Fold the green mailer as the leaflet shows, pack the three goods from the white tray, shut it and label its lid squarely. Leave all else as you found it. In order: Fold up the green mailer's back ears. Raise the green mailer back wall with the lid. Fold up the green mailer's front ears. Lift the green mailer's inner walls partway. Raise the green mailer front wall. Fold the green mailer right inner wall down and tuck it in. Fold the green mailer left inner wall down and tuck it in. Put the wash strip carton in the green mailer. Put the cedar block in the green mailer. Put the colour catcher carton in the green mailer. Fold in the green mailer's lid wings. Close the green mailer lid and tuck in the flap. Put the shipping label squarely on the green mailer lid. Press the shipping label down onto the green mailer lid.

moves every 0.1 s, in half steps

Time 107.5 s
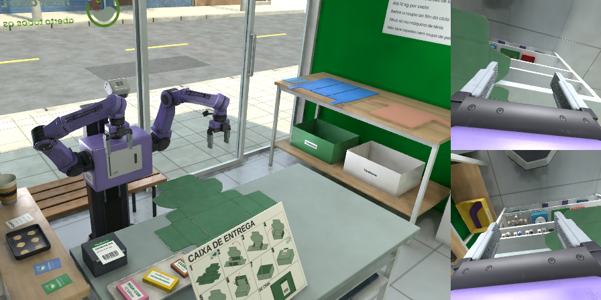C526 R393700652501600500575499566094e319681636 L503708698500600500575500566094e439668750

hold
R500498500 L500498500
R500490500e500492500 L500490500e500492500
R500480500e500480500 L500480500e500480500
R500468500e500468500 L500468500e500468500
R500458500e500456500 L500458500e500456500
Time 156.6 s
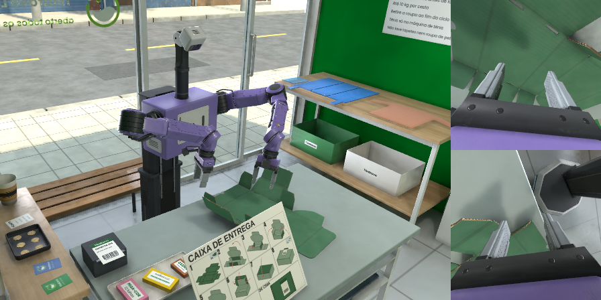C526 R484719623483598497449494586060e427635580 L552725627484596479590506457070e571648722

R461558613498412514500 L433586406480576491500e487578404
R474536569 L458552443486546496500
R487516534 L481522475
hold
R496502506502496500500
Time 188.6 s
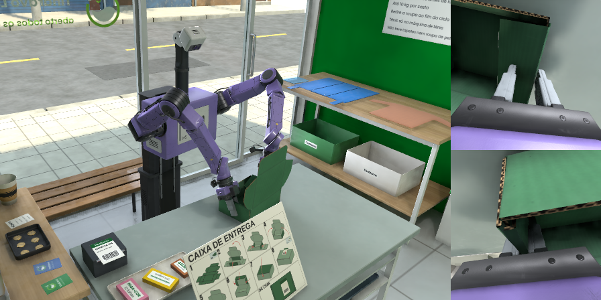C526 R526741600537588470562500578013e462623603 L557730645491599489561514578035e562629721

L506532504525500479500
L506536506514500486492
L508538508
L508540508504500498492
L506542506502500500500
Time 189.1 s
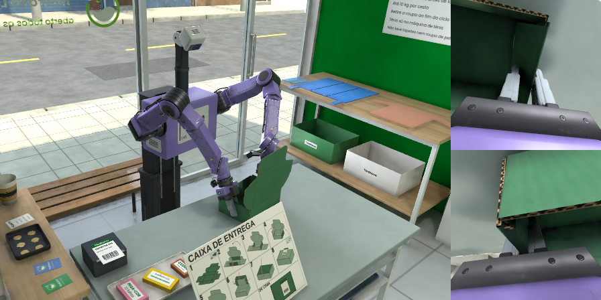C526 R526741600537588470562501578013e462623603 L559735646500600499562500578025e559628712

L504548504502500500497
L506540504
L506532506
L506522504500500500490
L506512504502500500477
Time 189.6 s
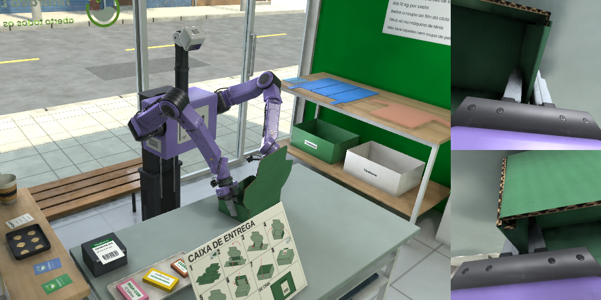C526 R526741600537588470563500578013e462623603 L559740647500600499562501578017e560631711

hold
hold
hold
hold
R502504500502500500517 L504508498492500488509
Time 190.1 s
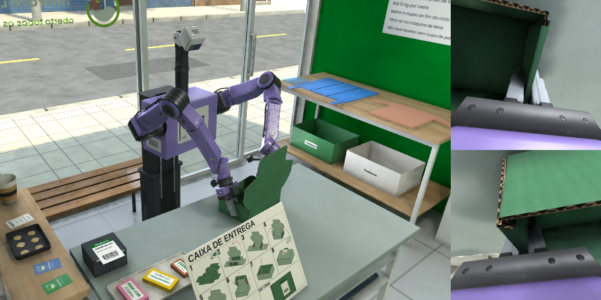C526 R526741600536588470563501578013e462623603 L559740647500600500562500578013e560631711

L506508496483500475500e470466489
L508508496477500465509e447448476
L508508496473500459500e423438458
L506506496471500459500e394434435
L508504496471500457509e361436412
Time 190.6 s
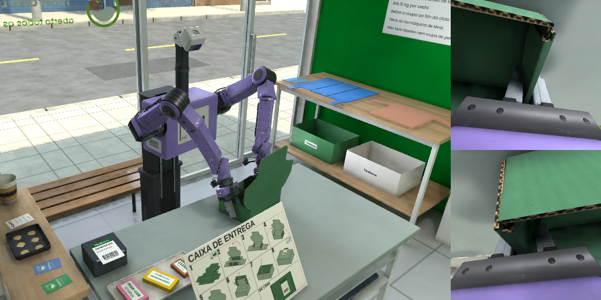C526 R526742600536589471563500578030e462623603 L561741646519597486562499578016e551623706

L506504500473500457500e361452412
L506504502477502459500
L504510502485502470500
L504518502493502478500
L506524504500502486509
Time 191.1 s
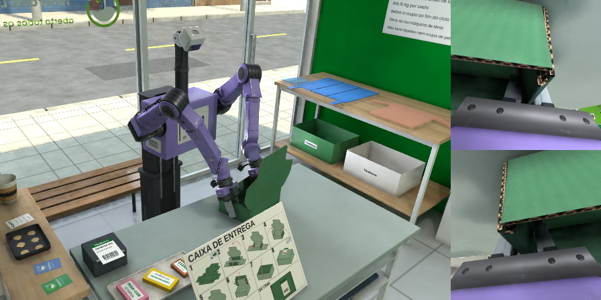C526 R526742600536589471563500578030e462623603 L562741645540588473562496578017e535617696

L504528506506500490500
L504530506506500490500
L504532506e513526482
L504530504502502492500e520526489
Le524522493
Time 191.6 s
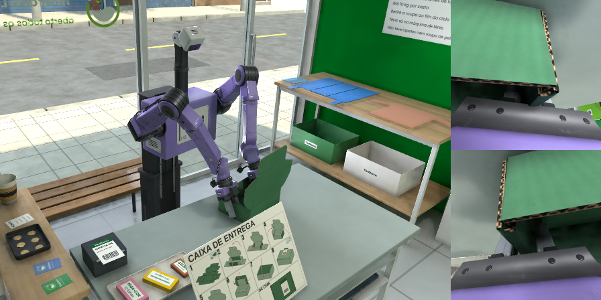C526 R526742600536588471563500578030e462623603 L562743646542588476561492579017e532619692

hold
L506524502500502492510
L506522502500502490505
L508522504500502490507
L508522504500502488500e516520490
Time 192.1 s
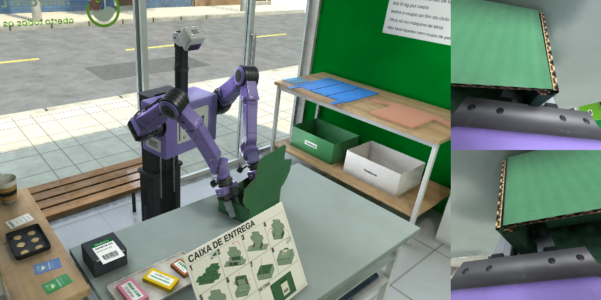C526 R526742600536588471563500578030e462623603 L562743646542588478562490578034e532619692

L508522504502502488500e520522493
L508520504502502486500e526522495
L510520504502502486500e528524497
Le524522495
L508520504
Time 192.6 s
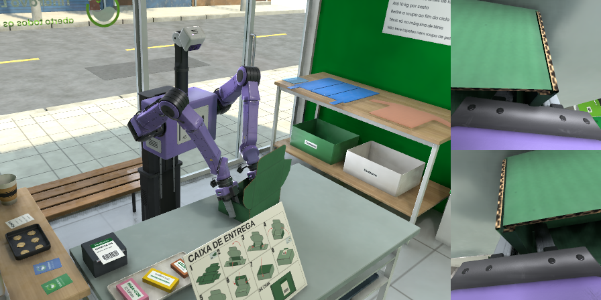C526 R526742600536588471563500578030e462623603 L562743647544588480562487578034e534619693

L504512498494500496500
L498502494488500504500
L496492490482500511500
L494484488480500513500
L496482490482500509500
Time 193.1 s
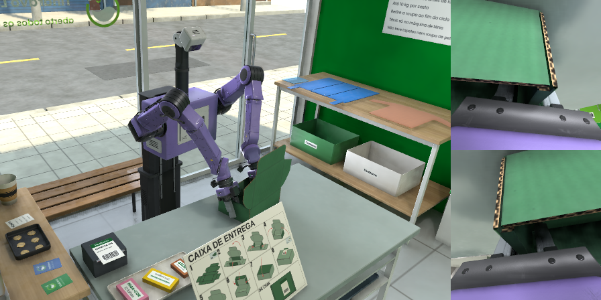C526 R526742600536589471562500578030e462623603 L562743646539589476562494578034e538619697

L496484492488500506500
hold
hold
hold
hold
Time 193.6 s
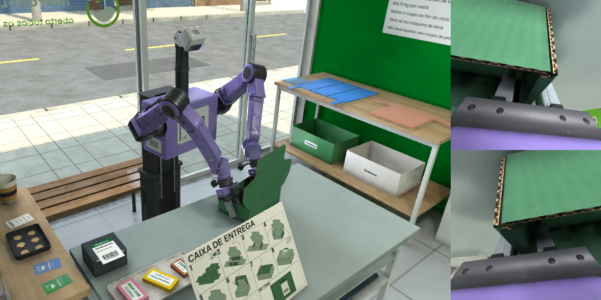C526 R526742600536589471563500578030e462623603 L561741645537588471562500578034e540618700

hold
hold
R498500500
R496498502
hold
hold
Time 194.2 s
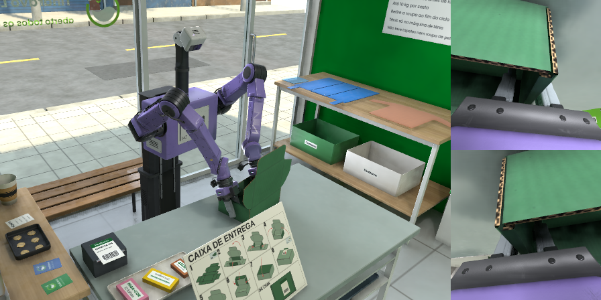C526 R526742600536589471563500578030e462623603 L561741645537588471562500578034e541618700

hold
hold
R500454500 L500472500
R498410496500498500540 L500442500
R490374484500498500540e415422525 L500414500
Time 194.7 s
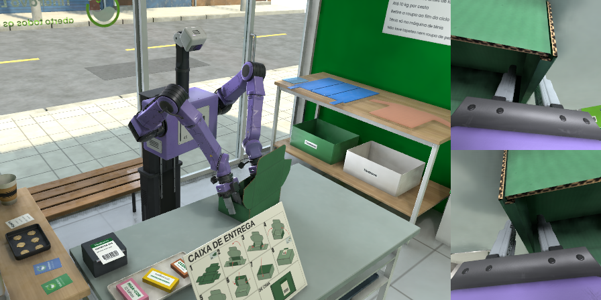C526 R526735599536589471562500578054e459619605 L562737645537588471562500578034e539616701

R475368465500498502539e390436501 L498402502
R450400428504496506500e373468460 L498398506500504500500
R427440392506492508500e362502430 L502398510502510502500
R410476365508490510500e357530412 L505400524504530504500
R402492353508490510500e353550412 L507400536506552506500
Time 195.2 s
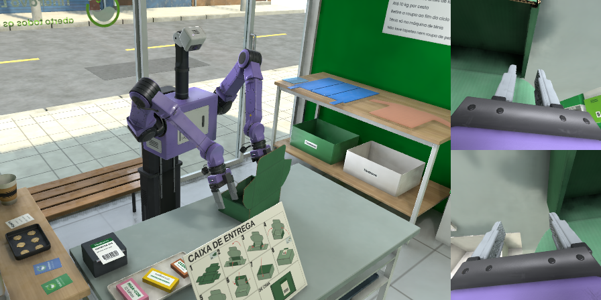C526 R515719583534590475559500581078e436613598 L562717647534589469568500574034e535606716

R398498351508490512500e356564422 L509400550508570506500
R396500353506490512500e362574434 L510400560510578506500
R394502351506490512500e373580448 L514402560510582506500
R394502349506490512500e387580459 L520402555512584506500
R393504345508490512500e405580469 L531400539512586506500
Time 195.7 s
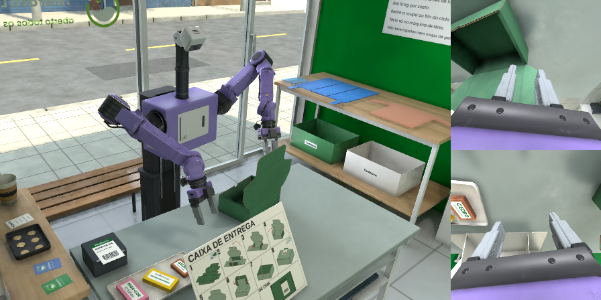C526 R496718556530594481553501585078e410626586 L564699657513592462595500532034e552616753

R393504345508490512500e423576476 L541402523514588504500
R393504345508492512500e443570480 L554408506514588504500
R393502347506492512500e463562481 L564420486514588502500
R393502345506492512500e481554481 L569446462514588500500
R393500345506490512500e505544478 L568476440512590498500
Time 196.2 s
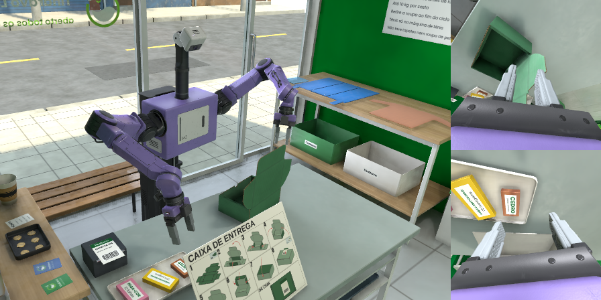C526 R477719528524596487548500588078e399639582 L575683656492595470597501477034e559626756

R393500343506490512500e525540475 L562504422512588496500
R400500353506490512500e543536473 L557522416510582496500
R425500392 L540524433506560496500
R456500435
hold
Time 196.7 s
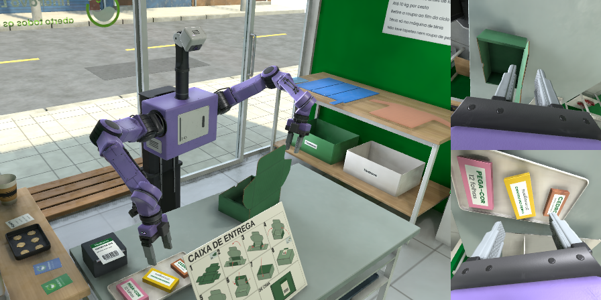C526 R462719505519598492543499590078e404646578 L583686643482597481579502438034e565630734

hold
hold
L500500500500500500500
hold
hold
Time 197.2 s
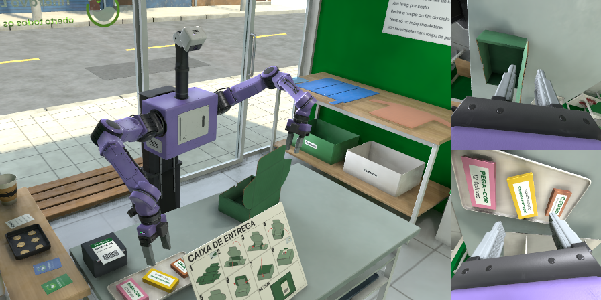C526 R461719505519598491543500590078e405646577 L583686643482597481578502438034e565630733

L500500500
hold
R500496502
hold
hold
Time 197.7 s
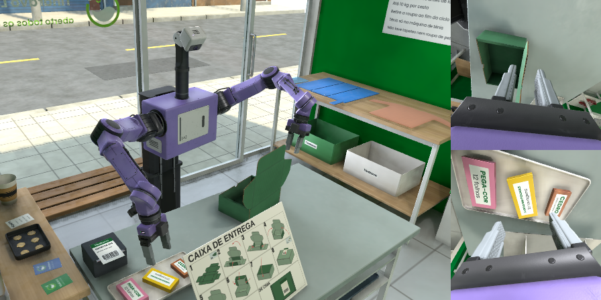C526 R461718505519598491543500590078e405646577 L583686643482597481578502438034e565630733

hold
hold
R506540498
R510582494500498500500
R512612494
R512618492
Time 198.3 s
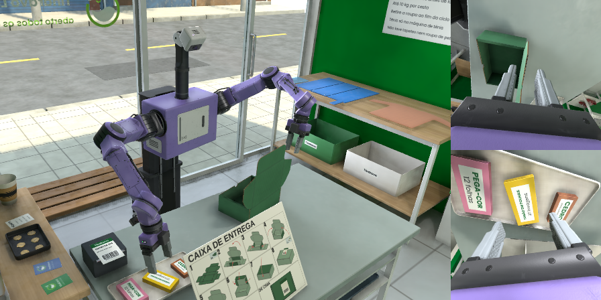C526 R463729504518598491543500590078e408649576 L583686643482597481578502438034e565630733

R508606496
R504590498
R502564500
R500542500
hold
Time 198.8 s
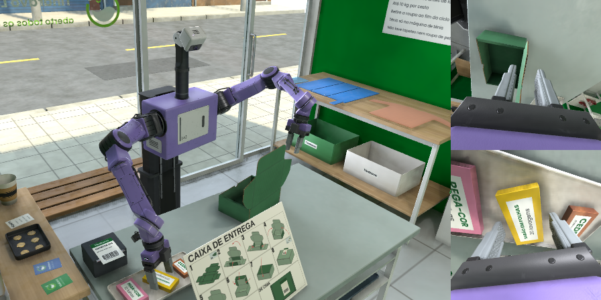C526 R463744504519598491543500590078e413655574 L583686643482597481578502438034e565630733

R500510500
hold
R500500502500500500460
R500500500500500500460
R500500500500500500460
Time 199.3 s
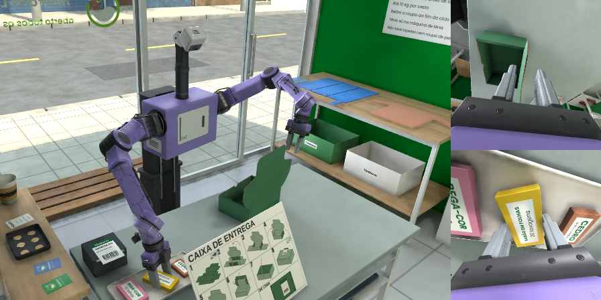C526 R463744504519598491543500590054e413655573 L583686643482597481578502438034e565630733

R500500500500500500490
R500500500500500500490
R500500500500500500490
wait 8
R500474500
R500444500
R502398502e472462511
R506370512e463452517
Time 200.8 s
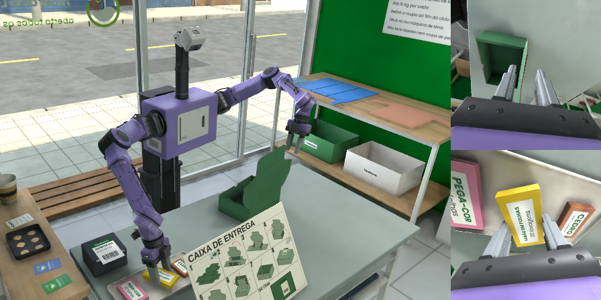C526 R463738504519598491543500590054e411652574 L583686643482597481578502438034e565630733

R519370545
R536390583500502500500
R550430620502506500500
R562462646502508500500
R567484660502508502500e471454527
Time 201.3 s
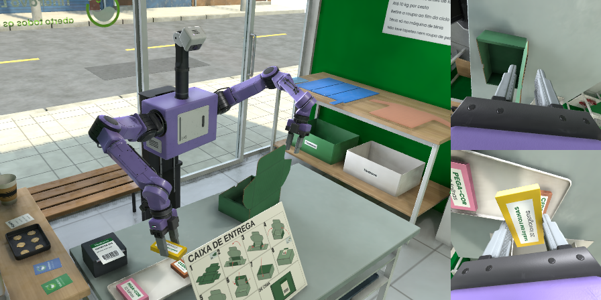C526 R470720518519598490545500589054e402642579 L583686643482597481578502438034e565630733

R569494666502506502500
R569498668502506500500
R569500668502506500500e517444525
R569500670502508500500e533440525
R569500670502508500500e549436525
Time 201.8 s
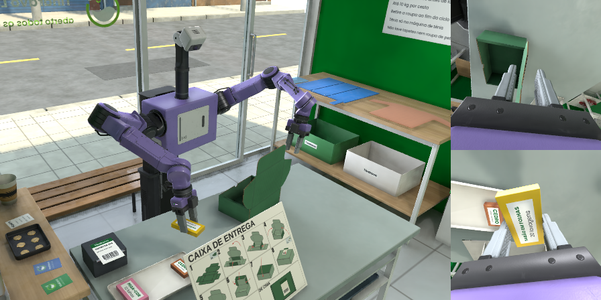C526 R483719548518598489549501587054e402632584 L583686643482597481578502438034e565630733

R571500668502508500500e565434528
R575502666502508500500e583434530
R583502661502506500500e603436533
R593502657502506500500e619442538
R608502647502506498500e635452544
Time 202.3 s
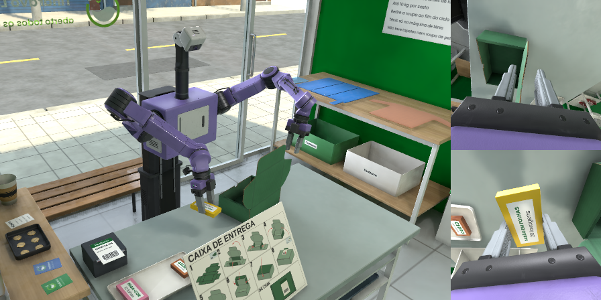C526 R498719577517598488553501585054e418620590 L583686643482597481578502438034e565630733

R618504642502508498500e643464548
R624504634502508498500e646476556
R628502632e644488560
R630502632502506498500e640498566
R632502632502506498500e634510572
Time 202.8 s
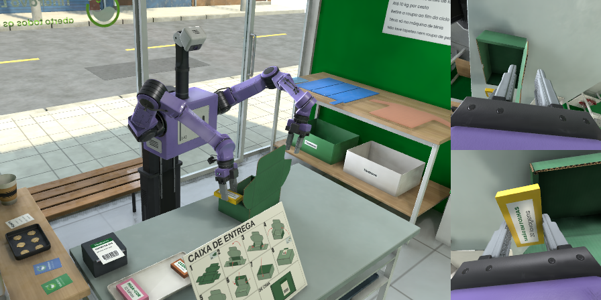C526 R520719601516598487557501582054e445614600 L583686643482597481578502438034e565630733

R632502632502508498500e630520576
R632502632502508498500e624530580
R632502632502508498500e618538584
R624502628e606544583
R593502599502504498500e576538562
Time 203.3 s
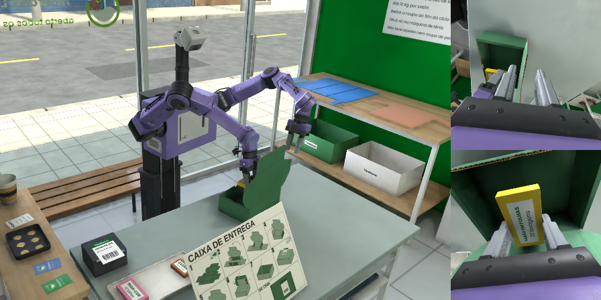C526 R545719624516598487561501579054e468619615 L583686643482597481578502438034e565630733

Re545524539
hold
hold
hold
hold
